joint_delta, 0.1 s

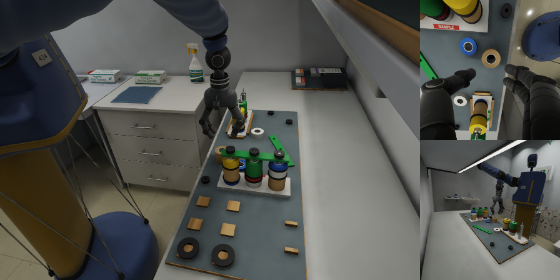R joints 109 35 -120 115 -67 7 12, 686 -166 128, 0 0 -100, -91 41 0, 58, tips 0 -41 176, 15 39 178, -15 39 178. Torso joints 704. Camera 560 -896 600, 9 82 -56, 98 -16 -8

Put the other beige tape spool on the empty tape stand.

R488513485508510480492501t500500500i500501500m500501500 T501
